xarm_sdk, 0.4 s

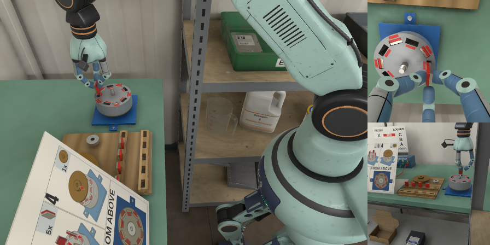R 522 -267 101, 1 1 -100, 89 -46 1, 11, tips 0 -10 146, 8 6 147, -17 10 146. Base. Camera 336 367 584, -8 -69 -72, -100 8 4
arm.set_servo_cartesian([521.6, -266.7, 101.2, 179.4, -0.7, 62.6])
arm.set_gripper_position(65)
arm.move_thumb(0.0, -10.5, 146.3)
arm.move_index(8.4, 6.4, 147.4)
arm.move_middle(-16.5, 9.7, 146.3)
base.move(0.0, 0.0, 0.0)

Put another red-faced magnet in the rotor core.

arm.set_servo_cartesian([522.2, -267.2, 96.8, 177.9, -2.3, 64.2])
arm.set_gripper_position(0)
arm.move_thumb(0.0, -2.8, 142.4)
arm.move_index(-0.5, -3.7, 140.9)
arm.move_middle(-16.9, 9.9, 146.4)
base.move(-0.2, -0.1, 0.0)
